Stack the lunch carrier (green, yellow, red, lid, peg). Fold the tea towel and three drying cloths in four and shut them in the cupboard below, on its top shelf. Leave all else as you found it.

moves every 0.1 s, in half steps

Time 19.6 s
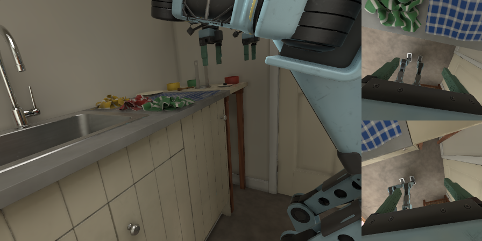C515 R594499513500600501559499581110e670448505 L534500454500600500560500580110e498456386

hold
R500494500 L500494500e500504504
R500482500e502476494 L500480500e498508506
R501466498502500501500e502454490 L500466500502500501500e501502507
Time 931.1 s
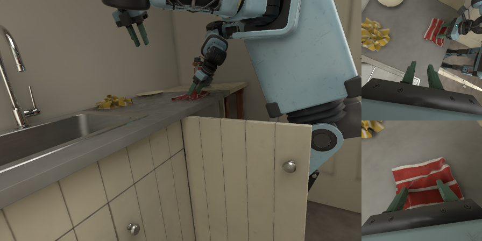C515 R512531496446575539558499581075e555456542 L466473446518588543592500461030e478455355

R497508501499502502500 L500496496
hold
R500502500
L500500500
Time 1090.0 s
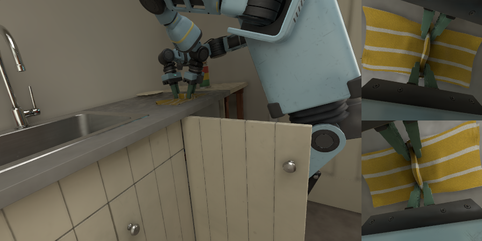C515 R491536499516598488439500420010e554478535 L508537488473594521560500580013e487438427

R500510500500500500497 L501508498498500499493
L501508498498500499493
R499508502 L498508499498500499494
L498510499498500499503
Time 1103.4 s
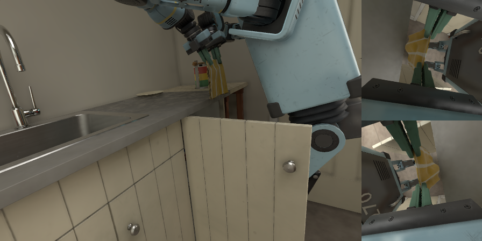C515 R544500477512594467423530556003e577457560 L532501461544589511577469444004e474443385

R500544500498500495500 L501544498
R502548501498498495500 L498548499496500498500
R502548501497498497500 L501550498497500497500e496522509
R500550500497500497500 L501550498497498497500
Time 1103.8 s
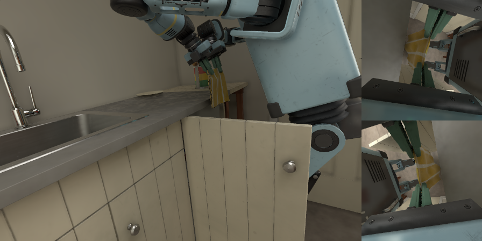C515 R544509476515593465424533555003e577464561 L533510460547588509576466444004e473449387

R499548502 L498546499497498497500
R495544507499498497500e501520498 L494542504497500497500
R487536510498498495500 L488538508495500496500
R481530514496500494500 L481530514495500496500
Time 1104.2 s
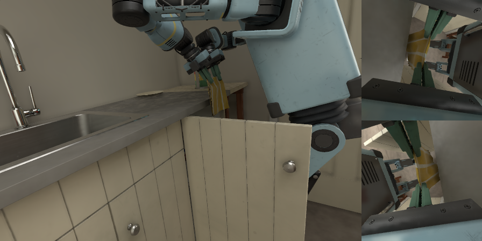C515 R542519478519591463425537554003e577469560 L531520462550587507574461446004e472454389

R479526519496500494500 L478524517495500496500
R475522522496500494500 L477520518495500496500
R475520522496500494500 L474520519495500496500
R476520520498500495500 L474520519496500494500
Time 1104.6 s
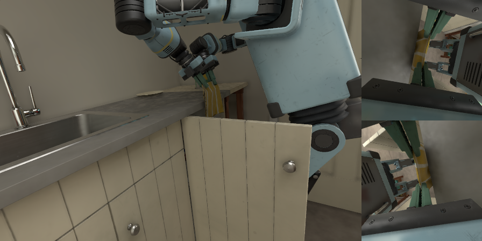C515 R537524482523589460426542553003e577473560 L526525466553585504573457447004e472459392

R476518520498500495500 L474520519496500494500
R477518518497500497500 L475518518495500496500e501510518
R477516518497500497500 L478516517497500497500
R479514519497500497500 L478512517499500497500
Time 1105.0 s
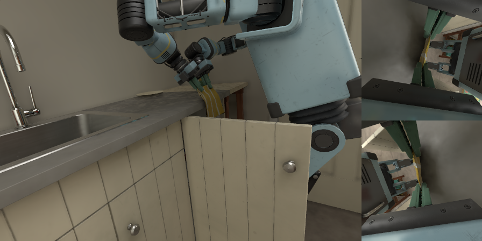C515 R532527486526587458428546552003e576476559 L521529470556583502571453448004e472462396

R480512517497502497500 L478512515497500497500
R480510516 L478510515
R480510517499500497500 L480510516498500499500
R480510517e490498493 L480510516499500497500
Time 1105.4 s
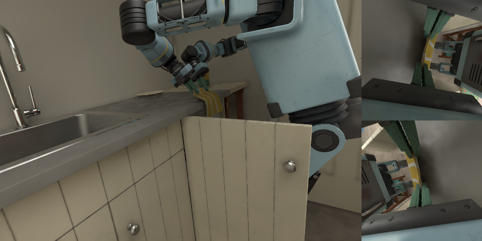C515 R527530490527586456429549551003e575478558 L516531473557582501570451449004e472465399

R480510516499500497500 L480512516497500497500
R480508516499500497500 L478510515
R480508516 L480508516498500499500
R480510517 L480510516e504502517
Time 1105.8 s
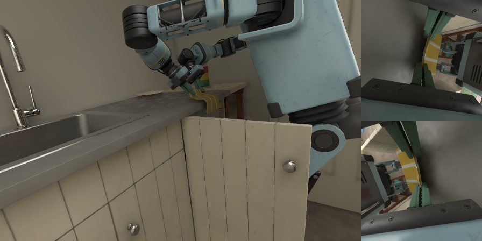C515 R524531492529585456430550551003e573478557 L513533476559581500570449449004e473468402

R480510516 L480510516
R482510516 L480510516
R483508514 L481508514
R484508513 L485508511
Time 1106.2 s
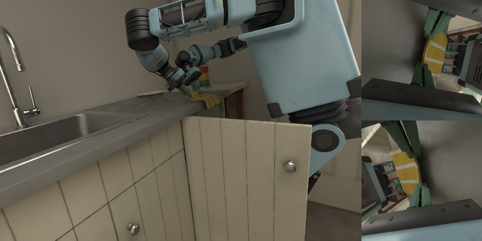C515 R519533496529585456430550551003e572479555 L508535480559581500570449449004e474469405

R490506509 L489506506
R495504507 L492504503
hold
L497502501
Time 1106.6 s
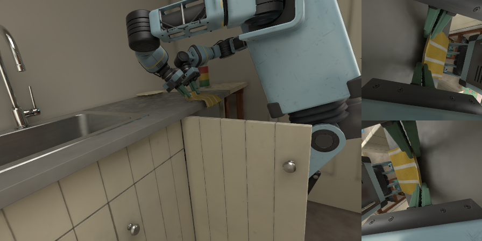C515 R518534497529585456430550550003e571479554 L507536481559581500570449450004e474469406

hold
hold
hold
hold
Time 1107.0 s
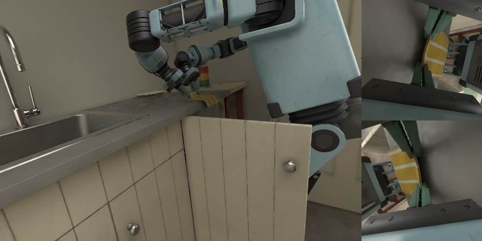C515 R518534497529585456430550550003e571479554 L507536481559581500570449450004e474470406

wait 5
R497502501 L497500501
R496502505 L495500502
R490500509 L491498507
R486498512 L486498512
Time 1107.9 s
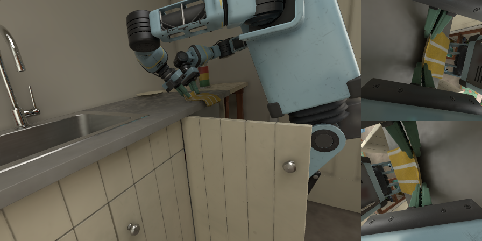C515 R517534498529585456430550550003e570479554 L506535481559581500570449450004e474470407

R483498514 L483498514
R480498516 L482498516
R480498516 L480498516
R480498516 L481500514
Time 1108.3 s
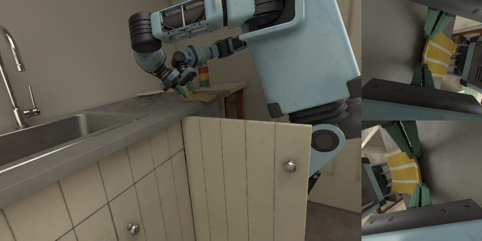C515 R513533500529585456430550551003e568479552 L502535484559581500570449449004e475470410

R480500516 L483500514e506496518
R480500516 L483502514
R483500514 L481502514
R484500513500500500510e489492491 L484500513500500500510
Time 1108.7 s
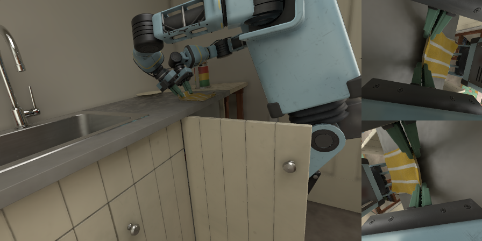C515 R509533504529585456430550551003e566479550 L498535488559581500570449449004e477470414

R487500510500500500506 L487500510500500500505
R491500505500500500509 L493500506500500500505
R497500503 L496498505
R497498503500500500511 L497496503500500500508
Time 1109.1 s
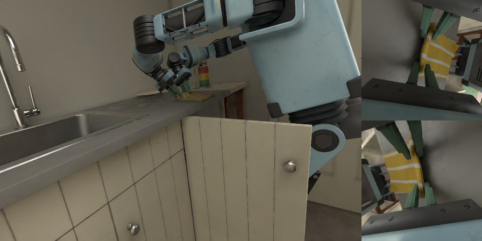C515 R506533505529585456430550550016e565478549 L496535489559581500570449450016e477471416

R496496505 L496498505
R493498506 L493500506
R488500508502500501500 L490500509
R485502511 L486500512502500501500
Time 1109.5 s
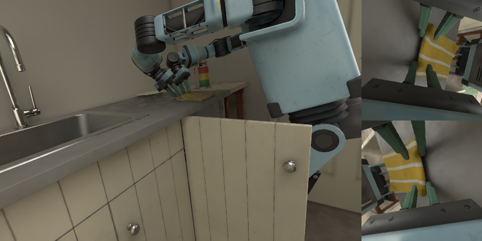C515 R505533507529585456430550551024e564478548 L494535491559581500570449450024e478471418

R483502514 L481502514
R480500516502500501500 L478502515501500503500
R480498517503500503500 L480498516501500503500
R481494518504500506503 L480494516504500506503
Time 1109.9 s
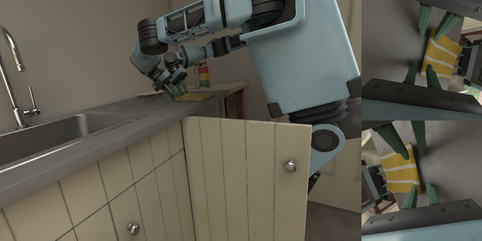C515 R501533510528586457429549551024e561477545 L491535493558581500570450449024e480472421

R487486516505498509500 L481486509507498509500
R489478515508498512503 L482474506510498513504e490470483
R491470516511498515500 L484468502511498515500e487462475
R493468517513498516500 L487466501510496517500
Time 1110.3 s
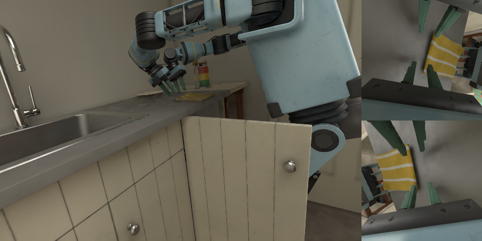C515 R498528514521590463424539553029e562473547 L486530495550586507575460447028e478466419

R496470516511498515500 L487468501511496515500
R495472511509498515500 L487470501510498513500
R496482509507498509500 L491480501507498509503
R498490506504498506500e504484506 L496490500504500506500
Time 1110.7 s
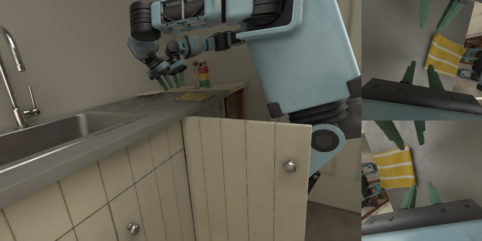C515 R497522516511594469420527554029e566469551 L484524496541590514580472446031e476461413

hold
hold
hold
hold
B499500500
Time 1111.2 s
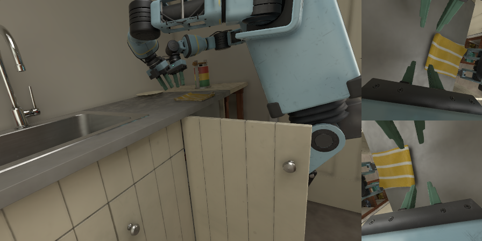C515 R497522517510595470420526554029e566468552 L483523496540591514580473446031e476460413

B492501501
B479502502
B465502503
B453503504
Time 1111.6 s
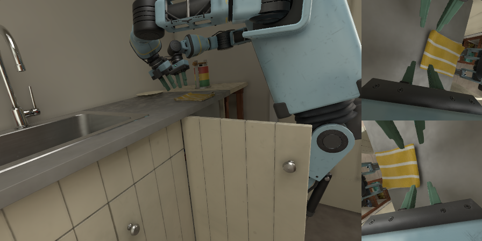C515 R502522512511595470420526553029e572468546 L489524490540590514580473446031e483461407

B445504505
B442504505
B443504505
B448504505
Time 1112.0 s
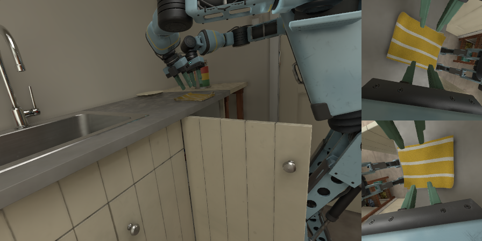C515 R522522495511595470419526552029e590468531 L508523473540591515581473447031e503461391

R499500502 B458503504
B471502503
B485501502
hold
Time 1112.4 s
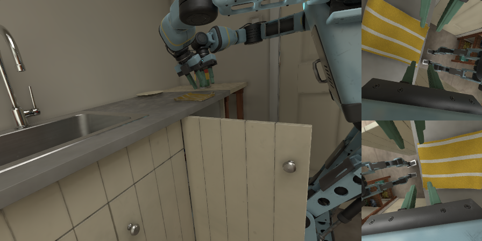C515 R533521485511595471418525551029e600468523 L520523463539591516581474448031e514460381

hold
hold
hold
hold
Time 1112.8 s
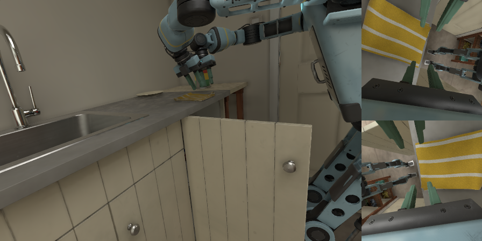C515 R532522486511595470418526551029e600468523 L519523464540591515581473448031e514460381

hold
hold
hold
R501500498501500503500
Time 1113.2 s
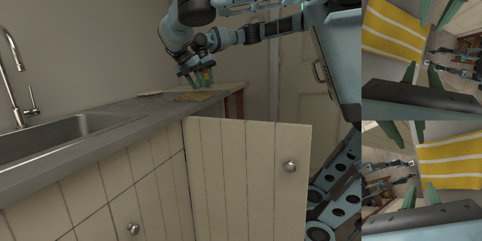C515 R532522486511595470418526551029e600468523 L519523464540591515581473448031e514461381

R503500497504500506503 L499498502502498501500
R506500496508500512500 L498498506
R508502492513500521500 L496498509503496503500
R511502489515500526500 L495500511503494503500
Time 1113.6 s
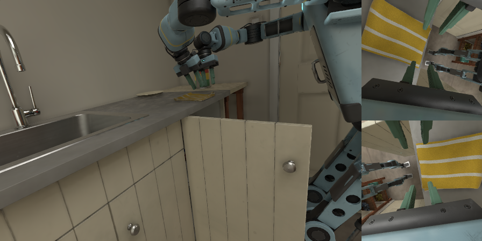C515 R533522484502597476416515552032e603467526 L518523465538591517582475449031e514460381

R512500488517498527500 L493498512505492504500
R512500488516498529500 L495498513505492504500
R513500486516498529503 L495498511505494504500
R514500488516500529500e522486516 L495498513505494504500
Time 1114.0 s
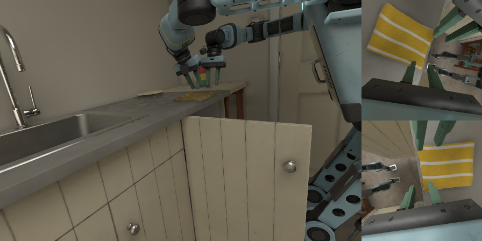C515 R535522482484598487415493552032e609465531 L517523468535591522586478453031e514460381

R512498488518500529500 L493498512506494502500
R513498486519498528500 L493498512506494502500
R513500486517498527500 L493500510503492503500
R512498488516498529500 L495498513505492504500
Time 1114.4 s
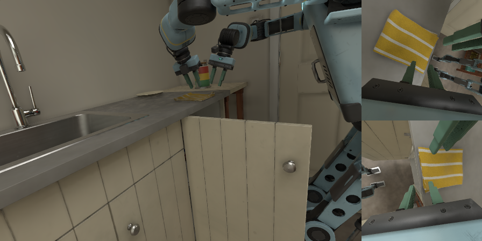C515 R538522479460592501420465548035e613463534 L515522470531591527589482457031e514460381

R514498488516500529500 L495498513505494504500
R512500488518500529500 L495500513505494504500
R507502488518498529503 L495500513505494504500
R502506490517498527500e492514494 L495504513505494504500
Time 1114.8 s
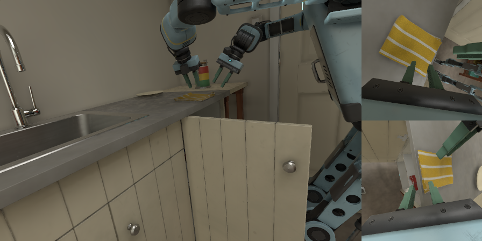C515 R541522476441580512430442542037e614466534 L514522473527591532591487461031e514460381

R497510492519500528500e486518492 L496506516503492503500
R493514495518500529500 L497508518503492503500
R492516494518498529500 L497510518505494504500
R492516494518498529500 L497510518505494504500
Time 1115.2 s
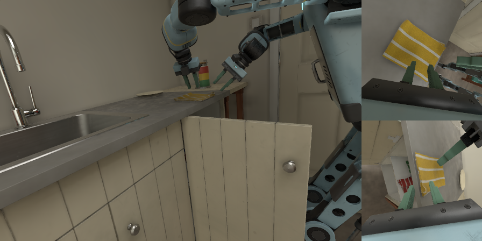C515 R540525475425563521444423533038e611471532 L514524477522591536593491465031e514460382

R492516492518498529503 L497510518505494504500
R492516492518498529500 L495510517506492502500
R493514495518500529500e483534480 L497510518506492502500
R494514493516500529500e482532477 L497510518505494504500e504496510
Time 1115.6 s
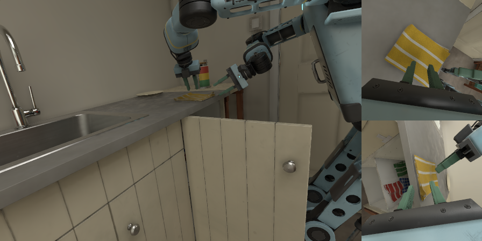C515 R538528474413542527463410521041e608480528 L513526481518590540595494470031e515461384

R492514492516498529500e484536476 L497510518505494504500
R494514493518498529500e487536475 L495508517505494504500
R495516491518498529500 L497510518505494504500
R495512491517498527500e499544478 L497506518505494504500
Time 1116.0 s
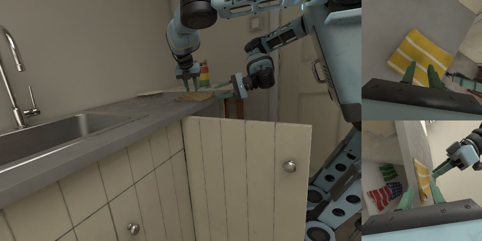C515 R537531472406518530484402509041e605488522 L512528485514589544597498474031e516461386

R499512493514500523500e509552484 L498510514503494503500
R500508496508500517500e511540489 L498506510
R499504497505500509500e510526496 L498502504502498501500
hold
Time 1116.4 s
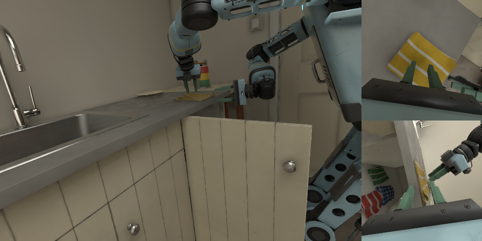C515 R536533471405504531496400502041e607496520 L512529487511588545597500477031e516462388

hold
R500500500
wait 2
R498500499 L500502500
R494500499 L499506502
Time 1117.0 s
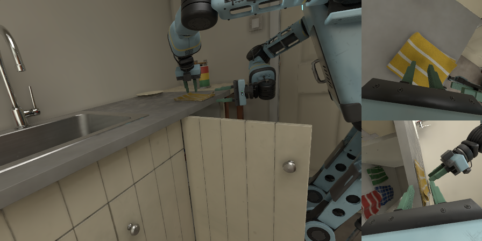C515 R536533471405504531496400501041e607497520 L511530487511588546597500477031e516462387

R485500500 L499512502
R478500501 L499516502
R476498501 L497520501
R478498501 L500520500
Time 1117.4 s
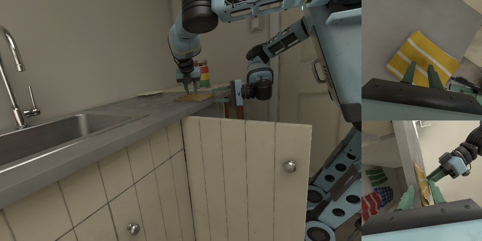C515 R532533471405504531496400501041e606496519 L511533487511588546597500477031e516464388

R485498500 L500514500
R491500501
L499502502
hold
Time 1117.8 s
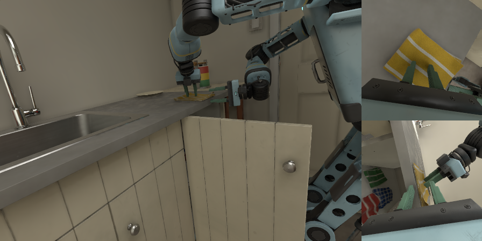C515 R530533471405504531497400501041e605496519 L511535488511588546597500477031e517465389

hold
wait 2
L501502498
hold
L500504500
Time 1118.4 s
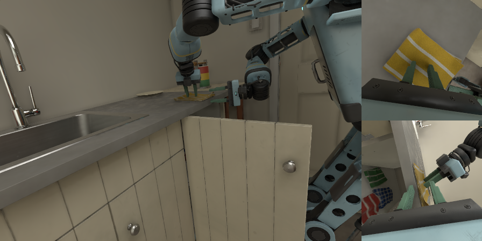C515 R530533471405504531496400501041e605496519 L511535487511588546597500477031e517465388

hold
L500502500
L500502500
L500504500
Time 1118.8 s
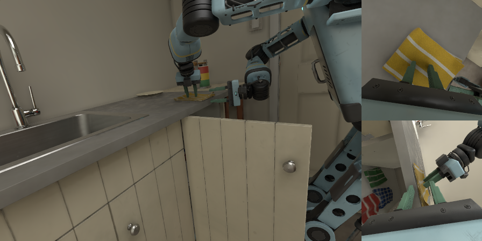C515 R530533471405504531496400501041e605496519 L511536488511588546597500477031e517466389

L503504499
L506502496
L509502493
L510502491500500500497
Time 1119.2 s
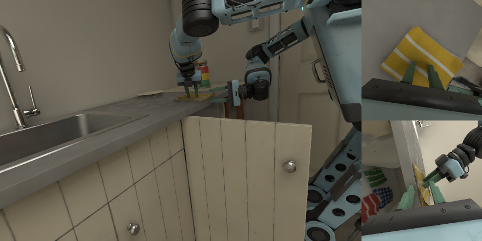C515 R530533471405504531496400501041e605496519 L512536487511588546597500477031e516466388

L508504491
L510504491
L510504491
L510504491
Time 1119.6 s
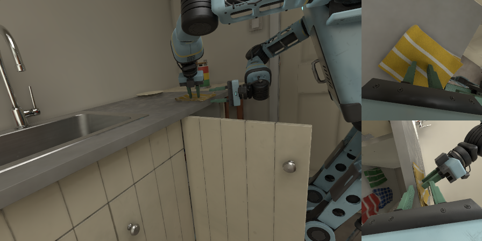C515 R530533471405504531496400501041e605496519 L514537485511588546597500477028e516465386

L510504491
L510504491
L508504492498500499503
hold
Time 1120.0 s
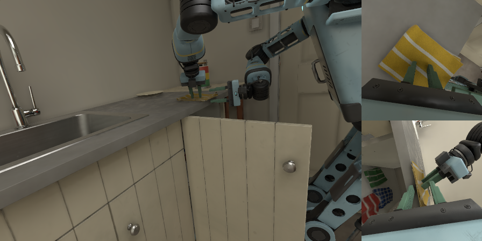C515 R530533471405504531496400501041e605496519 L516537483511588546597500477029e515464384

hold
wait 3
L503504499
L507502494
L510502491500500500497
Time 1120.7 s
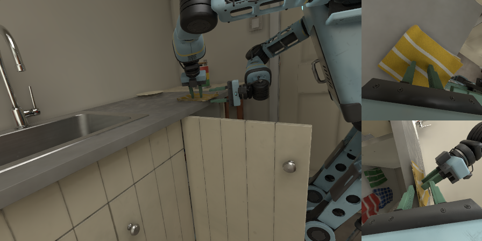C515 R530533471405504531496400501041e605496519 L517537483511588546597500477031e515464384

L510502491
L510502491
L510504491
L510504491
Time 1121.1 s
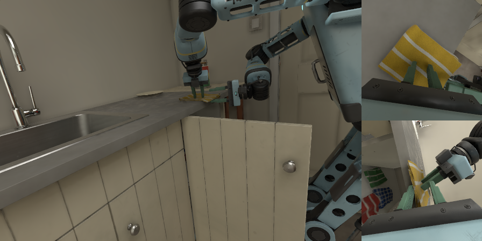C515 R530533471405504531496400501041e605496519 L519536481511588546597500477028e514463382

L510502491
L510502491498500499503
L510504491
L510504491
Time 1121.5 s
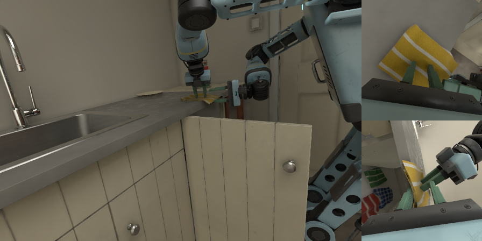C515 R530533471405504531496400501041e605496519 L522537479511588546597500478030e514462381

L510502491
L509502493
hold
hold
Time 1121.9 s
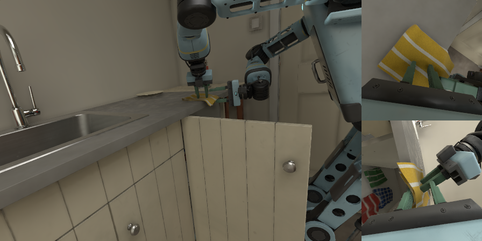C515 R530533471405504531496400501041e605496519 L523536478511588546597500477030e514462380

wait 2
R500500500500500500493
R500502500500500500485
R500506500
R500508500500500500491
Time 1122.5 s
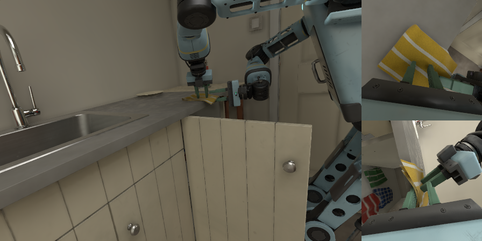C515 R530533471405504531496400501026e605496518 L523536478511588546597500477030e514462380

R500508500
R498508499500500500493
R501508498
R500508500500500500495
